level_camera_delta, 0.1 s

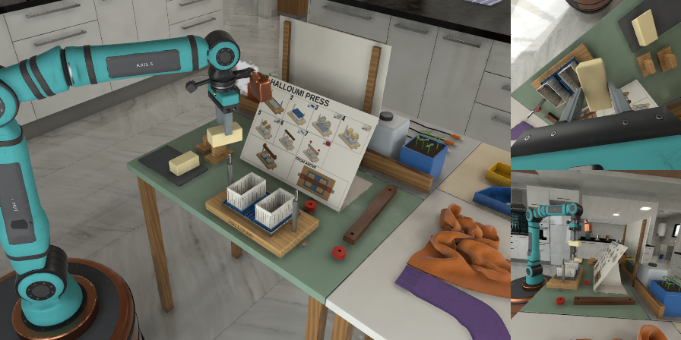R -87 659 1124, 0 100 1, -44 -1 90, 45. Camera 913, 0 59 81, 100 0 0

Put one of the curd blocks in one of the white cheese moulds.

R546521451499469500494
